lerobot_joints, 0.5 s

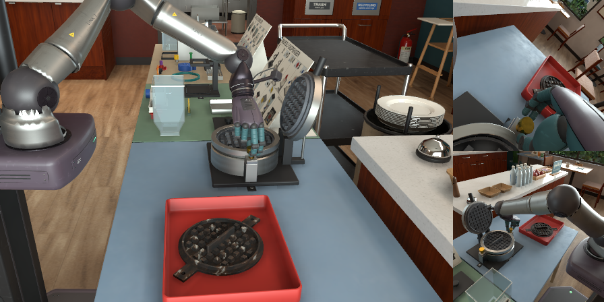R joints -59 57 -52 86 6 58 95, 558 128 109, -1 1 -100, 23 -97 -1, 29, tips 15 26 124, 24 70 125, 6 71 125, -10 43 56, -22 42 51. Torso joints 636. Base. Camera 468 -865 581, 2 90 -44, 100 -1 2
{"j1.pos": -59.2, "j2.pos": 56.5, "j3.pos": -51.7, "j4.pos": 85.8, "j5.pos": 5.9, "j6.pos": 57.8, "j7.pos": 94.9, "grip.pos": 30, "thumb_x.pos": 14.8, "thumb_y.pos": 26.5, "thumb_z.pos": 123.9, "index_x.pos": 24.0, "index_y.pos": 70.5, "index_z.pos": 124.8, "middle_x.pos": 6.2, "middle_y.pos": 70.6, "middle_z.pos": 124.9, "ring_x.pos": -10.2, "ring_y.pos": 42.9, "ring_z.pos": 56.0, "little_x.pos": -22.0, "little_y.pos": 42.1, "little_z.pos": 50.9, "t1.pos": 636.3, "forward.pos": 0.0, "left.pos": 0.0, "turn_left.pos": 0.0}

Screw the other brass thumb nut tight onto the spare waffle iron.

{"j1.pos": -48.0, "j2.pos": 37.1, "j3.pos": -34.9, "j4.pos": 108.4, "j5.pos": -11.1, "j6.pos": 10.4, "j7.pos": 50.0, "grip.pos": 34, "thumb_x.pos": 14.8, "thumb_y.pos": 23.8, "thumb_z.pos": 123.9, "index_x.pos": 24.0, "index_y.pos": 70.2, "index_z.pos": 124.8, "middle_x.pos": 6.2, "middle_y.pos": 71.0, "middle_z.pos": 125.2, "ring_x.pos": -10.1, "ring_y.pos": 39.3, "ring_z.pos": 64.1, "little_x.pos": -21.2, "little_y.pos": 39.7, "little_z.pos": 58.0, "t1.pos": 636.2, "forward.pos": 0.1, "left.pos": 0.0, "turn_left.pos": 0.0}
